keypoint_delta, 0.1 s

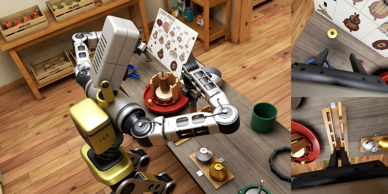R 73 959 913, -1 100 1, 57 1 -82, 10. L -173 1034 1449, 22 94 25, 75 0 -66, 68. Base. Camera 1139, -11 69 71, 99 16 0

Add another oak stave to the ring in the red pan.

R480494519503500490497500510 L510528543500500502500500502 B500500500
